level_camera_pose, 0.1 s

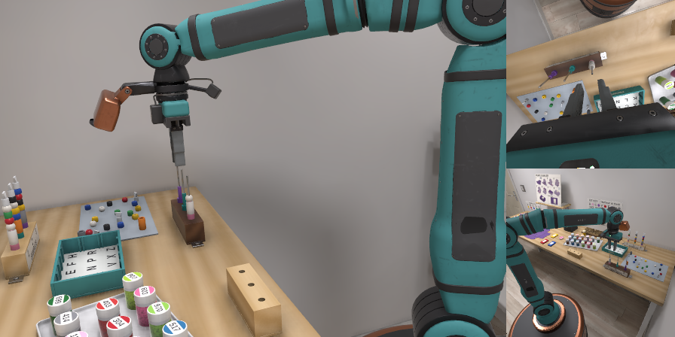R -166 199 883, 0 100 0, 30 0 -95, 27. Base. Camera 379, -1 25 97, 100 6 0
R458550471500600500530500405027 B500500500

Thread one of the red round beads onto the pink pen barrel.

R447544473500600500521500402027
